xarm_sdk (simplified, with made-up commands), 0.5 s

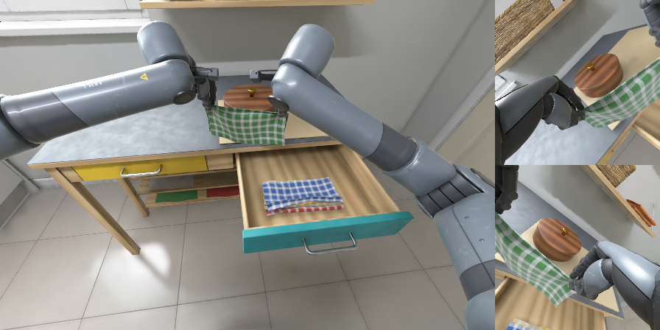R 642 -95 932, 15 -2 -99, 99 -5 15, 0, tips 16 32 123, 24 48 124, 6 45 124, -14 43 56. L 668 112 932, 16 -3 -99, -97 17 -16, 0, tips 19 -41 123, 24 -57 123, 6 -50 124, -14 -43 56. Base. Head 0 45. Camera 132 0 1219, 71 0 -71, 0 -100 0
right.set_servo_cartesian([641.5, -94.8, 931.7, 171.4, 0.6, 87.2])
right.set_gripper_position(0)
right.move_thumb(16.5, 32.3, 123.1)
right.move_index(23.6, 48.4, 124.3)
right.move_middle(5.6, 45.2, 123.5)
right.move_ring(-13.5, 42.5, 56.2)
left.set_servo_cartesian([667.9, 111.9, 932.4, -170.8, -0.1, -100.1])
left.set_gripper_position(0)
left.move_thumb(18.6, -41.0, 122.8)
left.move_index(24.4, -56.5, 123.1)
left.move_middle(5.6, -49.9, 124.1)
left.move_ring(-13.6, -43.2, 56.2)
base.move(0.0, 0.0, 0.0)
head.move(-0.1, 45.0)

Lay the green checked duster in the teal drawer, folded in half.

right.set_servo_cartesian([626.1, -154.2, 922.3, 170.3, 0.1, 93.0])
right.move_thumb(20.9, 63.4, 109.9)
right.move_index(22.4, 31.5, 116.6)
right.move_middle(5.6, 32.8, 115.1)
right.move_ring(-13.4, 42.5, 56.1)
left.set_servo_cartesian([633.2, 54.4, 922.9, -169.4, 0.0, -95.2])
left.move_thumb(21.1, -69.8, 107.7)
left.move_index(23.7, -44.7, 118.1)
left.move_middle(5.6, -35.8, 115.7)
left.move_ring(-13.4, -43.3, 56.2)
head.move(0.0, 45.0)
